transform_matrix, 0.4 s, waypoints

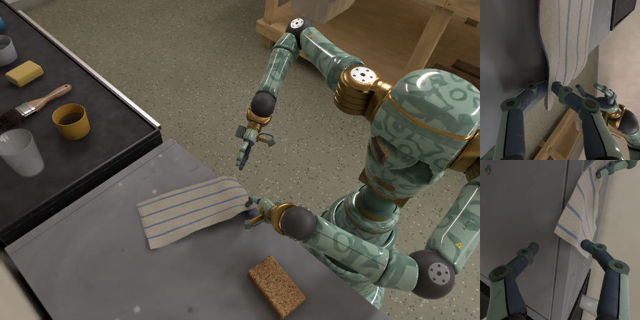R 312 -300 929, 82 32 -47, 44 17 88, 40, tips 0 -26 97, 0 25 97. L 392 -199 944, -7 -80 -60, -25 -56 79, 0, tips 0 -4 95, 0 -14 96. Camera 738 66 1651, -47 -41 -78, -69 72 4
right matrix: -0.359 0.437 0.824 0.312 0.933 0.168 0.317 -0.300 0.000 0.883 -0.469 0.929; gripper: 0.040; thumb: 0.000 -0.026 0.097; index: 0.000 0.025 0.097
left matrix: 0.965 -0.251 -0.072 0.392 -0.206 -0.563 -0.800 -0.199 0.160 0.787 -0.596 0.944; gripper: 0.000; thumb: 0.000 -0.004 0.095; index: 0.000 -0.014 0.096

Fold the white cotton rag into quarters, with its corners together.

right matrix: -0.359 0.439 0.824 0.344 0.934 0.169 0.316 -0.285 0.000 0.883 -0.470 0.914; gripper: 0.039; thumb: 0.000 -0.024 0.097; index: 0.000 0.024 0.097
left matrix: 0.965 -0.251 -0.072 0.393 -0.206 -0.563 -0.800 -0.199 0.160 0.788 -0.595 0.944; thumb: 0.000 -0.019 0.084; index: 0.000 0.011 0.083
